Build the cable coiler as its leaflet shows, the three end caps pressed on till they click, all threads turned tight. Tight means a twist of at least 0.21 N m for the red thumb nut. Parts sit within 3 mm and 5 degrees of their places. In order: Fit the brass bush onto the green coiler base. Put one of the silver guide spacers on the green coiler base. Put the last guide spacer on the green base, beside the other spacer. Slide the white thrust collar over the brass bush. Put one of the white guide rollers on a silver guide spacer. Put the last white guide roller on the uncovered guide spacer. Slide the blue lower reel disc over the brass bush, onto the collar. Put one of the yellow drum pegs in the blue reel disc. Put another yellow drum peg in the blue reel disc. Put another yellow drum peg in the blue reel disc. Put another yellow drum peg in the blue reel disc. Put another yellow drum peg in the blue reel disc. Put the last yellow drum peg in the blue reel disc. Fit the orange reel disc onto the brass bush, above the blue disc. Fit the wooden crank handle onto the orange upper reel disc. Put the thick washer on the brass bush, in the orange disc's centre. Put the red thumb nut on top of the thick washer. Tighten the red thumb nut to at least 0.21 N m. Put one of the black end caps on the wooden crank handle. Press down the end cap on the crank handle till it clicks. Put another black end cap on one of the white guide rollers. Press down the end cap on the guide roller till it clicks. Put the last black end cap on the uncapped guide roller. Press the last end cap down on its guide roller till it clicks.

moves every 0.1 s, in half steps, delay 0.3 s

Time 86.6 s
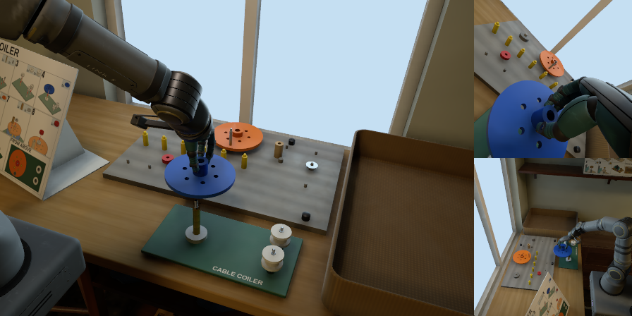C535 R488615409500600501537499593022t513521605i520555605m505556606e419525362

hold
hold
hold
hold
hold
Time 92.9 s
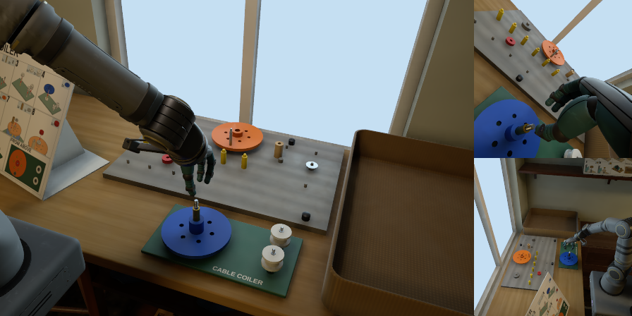C535 R488618401502600499540500592029t513519605i520561605m505561605e419525361

R557526635503520500500t500504499i500498500
R554532635503520500500t501509498i500495499m500495499
R551540635503522500500t500499500i500499500m500499500
R550546633503522500500i500501500
R547552628501522499500
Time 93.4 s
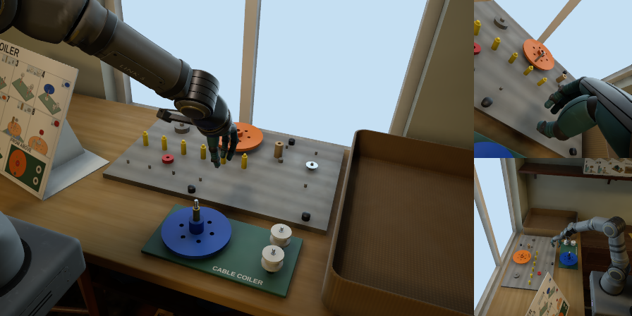C535 R499619424500600499550501587021t513523604i520557605m505557605e429530372

R541556617501518499500
R532556591501514499500
R521550562
R512536534
hold
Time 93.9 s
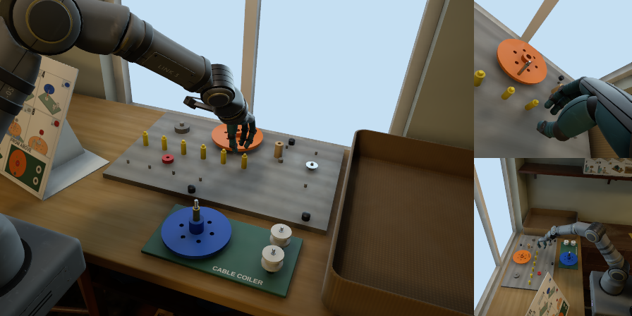C535 R509628449499600499562501579021t513523604i520557605m505556605e437543391

hold
R501502501
hold
hold
R501514499
